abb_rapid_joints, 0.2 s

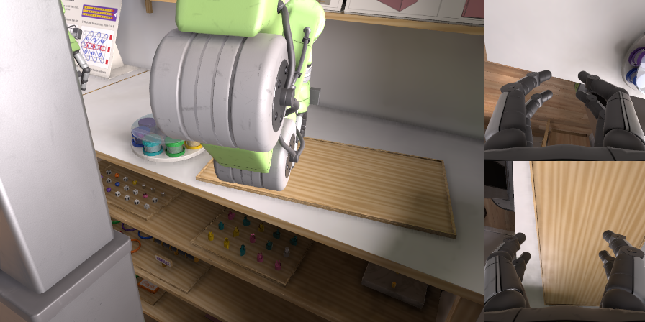R joints -13 -27 59 86 110 161 108, 400 -118 895, 0 2 -100, 97 24 0, 120, tips 18 -68 147, 18 68 147, -18 68 147, -18 -68 147. L joints 50 -24 81 56 62 -150 115, 328 496 935, 0 0 -100, 23 -97 0, 40, tips 18 28 147, 18 -28 147, -18 -28 146, -18 28 147. Torso joints 726. Base. Camera -256 -385 1277, 74 43 -52, 51 -86 1
T_ROB_R: MoveAbsJ [-13.2,-27.4,58.5,86.3,109.5,161.0,108.1], vmax, fine, tool0;
T_ROB_R: g_MoveTo 119.8;
T_ROB_R: Set_thumb [18.2,-68.1,146.7];
T_ROB_R: Set_index [18.4,67.7,146.7];
T_ROB_R: Set_middle [-18.4,68.2,147.0];
T_ROB_R: Set_ring [-18.4,-68.0,146.6];
T_ROB_L: MoveAbsJ [50.2,-23.9,81.1,56.4,62.0,-150.5,115.4], vmax, fine, tool0;
T_ROB_L: g_MoveTo 40.1;
T_ROB_L: Set_thumb [18.2,28.4,146.6];
T_ROB_L: Set_index [18.4,-27.8,146.8];
T_ROB_L: Set_middle [-18.4,-27.6,146.1];
T_ROB_L: Set_ring [-18.4,28.2,147.0];
Set_torso [725.9];
Set_base [0.0,0.0,0.0];

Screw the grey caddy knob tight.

T_ROB_R: MoveAbsJ [-5.9,-27.9,55.0,88.9,111.6,157.5,105.4], vmax, fine, tool0;
T_ROB_R: g_MoveTo 120.2;
T_ROB_R: Set_thumb [18.2,-68.0,146.7];
T_ROB_R: Set_index [18.4,68.4,146.3];
T_ROB_R: Set_middle [-18.4,68.5,146.4];
T_ROB_R: Set_ring [-18.4,-68.1,146.6];
T_ROB_L: MoveAbsJ [50.2,-23.9,81.1,56.5,62.0,-150.5,115.4], vmax, fine, tool0;
T_ROB_L: g_MoveTo 40.2;
T_ROB_L: Set_thumb [18.1,28.5,146.9];
T_ROB_L: Set_index [18.4,-27.4,146.5];
T_ROB_L: Set_middle [-18.4,-27.6,146.0];
T_ROB_L: Set_ring [-18.4,28.9,147.2];
Set_base [0.1,0.1,0.0];
